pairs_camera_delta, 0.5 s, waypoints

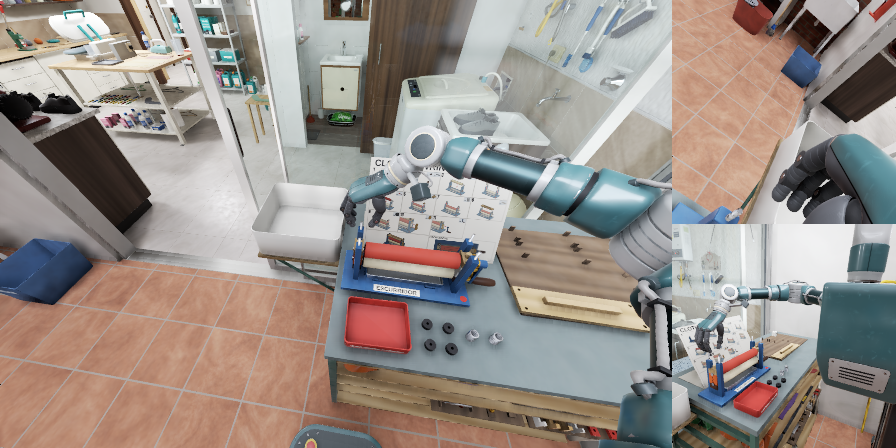R 64 -5 569, -1 69 72, -99 -11 9, 30, tips 15 24 125, 21 69 125, 3 70 125, -13 69 121, -28 72 109. Base. Camera 635, 0 -69 -72

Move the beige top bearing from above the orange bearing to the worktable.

position x=-1 y=+49 z=+53 rotation rx=-0.1 ry=+0.2 rz=+0.1 thumb thumb_x=+0 thumb_y=+0 thumb_z=+0 index index_x=+0 index_y=+0 index_z=+0 middle middle_x=+0 middle_y=+1 middle_z=+0 ring ring_x=+0 ring_y=+0 ring_z=+0 little little_x=+0 little_y=+0 little_z=+0 | base forward=+0 left=+0 turn_left=+0.0
